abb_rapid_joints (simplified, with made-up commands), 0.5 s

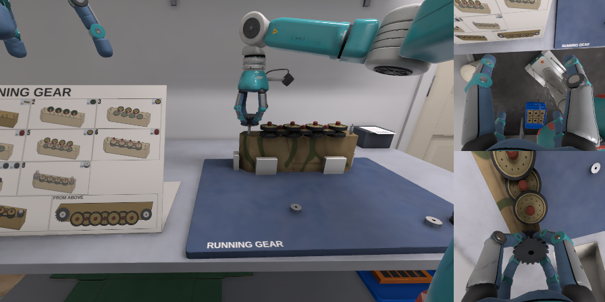R joints 50 72 -35 85 -98 100 124, 484 -471 972, 1 2 -100, 24 97 2, 23, tips 0 -16 121, 17 0 121, 0 21 122, -18 0 121. L joints 110 19 -71 75 -73 96 -10, 416 -52 1112, 0 0 -100, 0 -100 0, 126, tips 0 73 123, 73 0 123, 0 -73 123, -73 0 123. Torso joints 445. Base. Head -43 21. Camera 145 -63 1078, 68 -64 -36, -68 -73 0
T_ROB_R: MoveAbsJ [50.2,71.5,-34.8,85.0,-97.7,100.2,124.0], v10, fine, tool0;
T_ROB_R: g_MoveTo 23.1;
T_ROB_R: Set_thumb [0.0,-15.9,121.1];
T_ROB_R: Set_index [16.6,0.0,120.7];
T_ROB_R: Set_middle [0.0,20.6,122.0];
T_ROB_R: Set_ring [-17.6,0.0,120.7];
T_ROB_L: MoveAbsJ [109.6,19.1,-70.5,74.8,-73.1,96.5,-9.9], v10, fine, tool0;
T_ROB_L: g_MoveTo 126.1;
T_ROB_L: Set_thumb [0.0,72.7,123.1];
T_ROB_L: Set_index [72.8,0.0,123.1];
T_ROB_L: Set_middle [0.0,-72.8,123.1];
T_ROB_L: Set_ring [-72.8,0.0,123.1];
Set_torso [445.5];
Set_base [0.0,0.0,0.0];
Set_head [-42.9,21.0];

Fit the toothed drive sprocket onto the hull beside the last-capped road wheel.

T_ROB_R: MoveAbsJ [48.9,71.1,-35.2,85.1,-98.4,98.7,123.9], v30, fine, tool0;
T_ROB_R: g_MoveTo 8.3;
T_ROB_R: Set_thumb [0.0,-7.8,117.9];
T_ROB_R: Set_index [7.6,-1.0,116.7];
T_ROB_R: Set_middle [1.0,7.6,117.1];
T_ROB_R: Set_ring [-11.6,-1.0,118.7];
T_ROB_L: MoveAbsJ [109.6,19.1,-70.5,74.9,-73.1,96.5,-9.8], v10, fine, tool0;
Set_base [-0.1,-0.1,0.0];
